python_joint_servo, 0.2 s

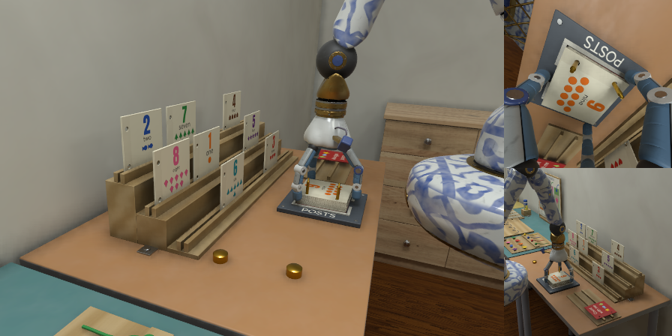R joints 9 27 10 134 -14 20 13, 387 1 38, 0 0 -100, 100 0 0, 123, tips 0 -70 147, 60 33 147, -61 34 147. Torso joints 498. Base. Camera 277 701 301, 34 -89 -31, -93 -37 5
arm.servo_j([0.152, 0.474, 0.173, 2.335, -0.239, 0.343, 0.229])
arm.gripper.move(0.123)
arm.move_thumb(0.000, -0.070, 0.147)
arm.move_index(0.060, 0.033, 0.147)
arm.move_middle(-0.061, 0.034, 0.147)
torso.move(0.498)
base.move(0.000, 0.000, 0.000)

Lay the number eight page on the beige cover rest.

arm.servo_j([0.179, 0.394, 0.216, 2.325, -0.201, 0.433, 0.204])
arm.gripper.move(0.122)
arm.move_thumb(0.000, -0.068, 0.146)
arm.move_index(0.058, 0.034, 0.147)
arm.move_middle(-0.059, 0.034, 0.147)
